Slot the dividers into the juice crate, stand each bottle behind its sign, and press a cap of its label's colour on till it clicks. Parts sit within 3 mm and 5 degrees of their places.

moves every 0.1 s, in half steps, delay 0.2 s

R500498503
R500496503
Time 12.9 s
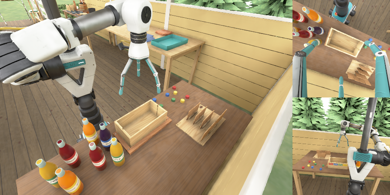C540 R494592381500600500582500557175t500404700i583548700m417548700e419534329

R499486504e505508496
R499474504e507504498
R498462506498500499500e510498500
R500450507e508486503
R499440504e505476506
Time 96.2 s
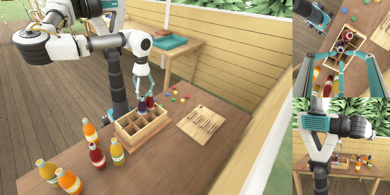C540 R494620392500600500567500426037t500475699i521512700m479512700e406542367

R441504370e421480499
R441504370
R440502369
R441498367
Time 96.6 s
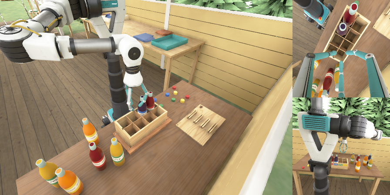C540 R485621371500600500567500426037t500475699i521512700m479512700e393539366

R441494367
R443492371
R445492375
R450498392e484488501
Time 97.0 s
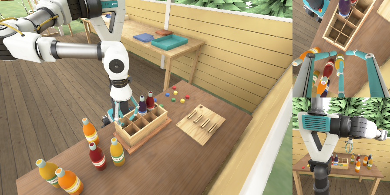C540 R475621349500600500567500426037t500475699i521512700m479512700e385537367

R461508417e489494502
R476510448
R488508476
R496502492
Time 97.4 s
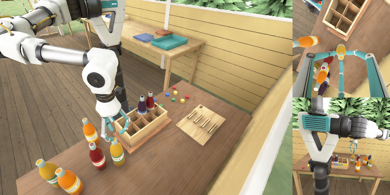C540 R468622333500600500567500426037t500475699i521512700m479512700e383536367

hold
hold
hold
R502510504
R502524504
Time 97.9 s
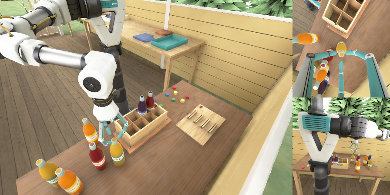C540 R467622332500600500567500426037t500475699i521512700m479512700e383536367

R502534504
R500538503
R500536503
R499532504
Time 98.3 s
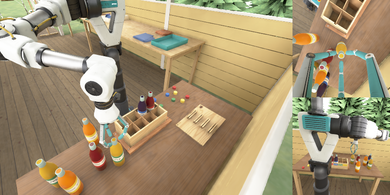C540 R467627332500600500567500426037t500475699i521512700m479512700e384539368

R500520503
hold
hold
hold
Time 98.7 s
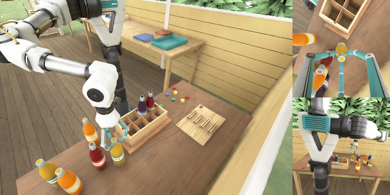C540 R467632332500600500567500426037t500475699i521512700m479512700e384541368

hold
Rt500505500i495497500m506497500
Rt500511500i490495500m510494500
Rt500503500i496498499m505497499
Rt500509497i488493496m511493496
Rt500514495i482489492m519489492
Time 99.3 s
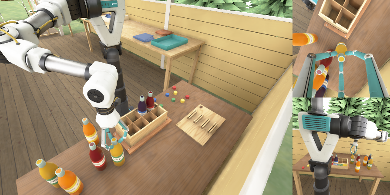C540 R467632332500600500567500426022t500483700i515509700m485509700e384541368

Rt500517494i478487491m523487490
Rt500513496i482490493m519490492
Rt500509497i485492494m515492494
R501484506
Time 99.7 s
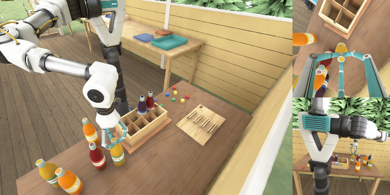C540 R467632331500600500567500426018t500485698i514508699m487507699e384541368

R501462506
R505430511
R506398522t500511496i483491493m517490493
R510376540t500513496i480489492m519489492e488452496
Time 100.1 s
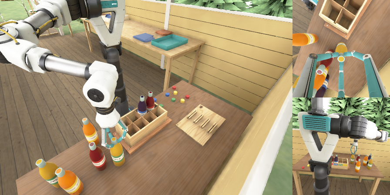C540 R467629332500600500567500426018t500484698i514508699m487508699e384539368

R516372556t500515495i478488491m522488491e487448498
R522380575e498452496
R527394592e502460497
R530416608e507472498
